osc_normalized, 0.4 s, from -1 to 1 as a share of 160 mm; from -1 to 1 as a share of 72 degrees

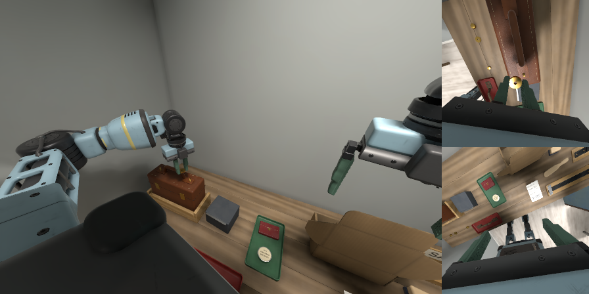R 360 -44 469, 0 0 -100, 0 -100 0, 110. L 370 481 264, 0 -1 -100, 97 -23 0, 25. Base. Camera 95 56 658, 67 53 -51, 62 -78 0

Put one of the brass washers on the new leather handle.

[0.000, 0.000, 0.000, 0.000, 0.000, 0.000, -1.00, 0.133, 0.003, -0.175, 0.002, 0.000, 0.132, 1.00, 0.000, 0.000, 0.000]
